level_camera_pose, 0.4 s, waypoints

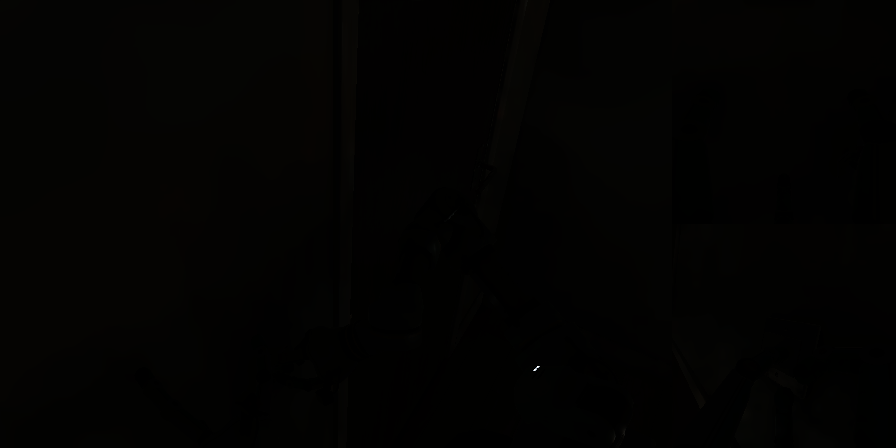R -86 919 624, -75 66 7, -47 -61 64, 11, tips 0 -2 148, 17 9 108, -16 9 108. L -160 676 444, -51 7 86, 81 -30 51, 142, tips 0 82 147, 71 -41 147, -71 -41 147. Camera 2131, 0 68 74, 100 0 0
R479730406425566507453439564011t500500500i500500500m500500500 L460669361449507586581470551142t500500500i500500500m500500500

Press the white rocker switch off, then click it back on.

R478730406425566507453439564010t500504498i500500501 L459669361449507586581470551142
